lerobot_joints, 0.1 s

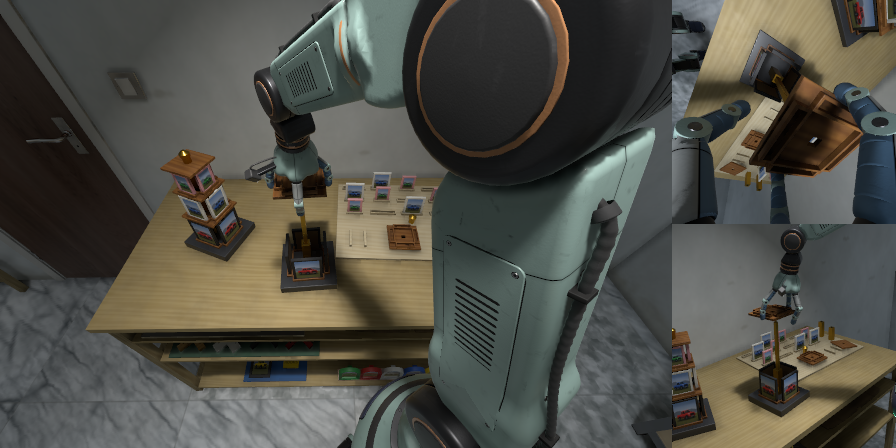R joints 2 7 105 -6 51 31, 481 -36 348, 20 -9 -97, 85 -48 22, 111, tips 0 -49 149, 65 27 148, -65 26 148. Torso joints 312. Base. Head -34 47. Camera 35 166 764, 56 -38 -74, -56 -83 0
{"j1.pos": 1.7, "j2.pos": 7.3, "j3.pos": 105.0, "j4.pos": -6.3, "j5.pos": 51.0, "j6.pos": 30.9, "grip.pos": 78, "thumb_x.pos": 0.0, "thumb_y.pos": -49.4, "thumb_z.pos": 148.8, "index_x.pos": 65.1, "index_y.pos": 27.1, "index_z.pos": 147.8, "middle_x.pos": -64.7, "middle_y.pos": 26.5, "middle_z.pos": 147.7, "t1.pos": 312.0, "forward.pos": 0.0, "left.pos": 0.0, "turn_left.pos": 0.0, "pan.pos": -34.0, "tilt.pos": 47.3}

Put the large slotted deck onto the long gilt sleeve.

{"j1.pos": 0.4, "j2.pos": 6.3, "j3.pos": 108.0, "j4.pos": -6.9, "j5.pos": 49.2, "j6.pos": 32.7, "grip.pos": 67, "thumb_x.pos": 0.0, "thumb_y.pos": -49.5, "thumb_z.pos": 148.4, "index_x.pos": 36.6, "index_y.pos": 21.1, "index_z.pos": 150.0, "middle_x.pos": -36.3, "middle_y.pos": 20.7, "middle_z.pos": 149.8, "t1.pos": 312.0, "forward.pos": -0.1, "left.pos": -0.1, "turn_left.pos": 0.0, "pan.pos": -33.9, "tilt.pos": 47.3}
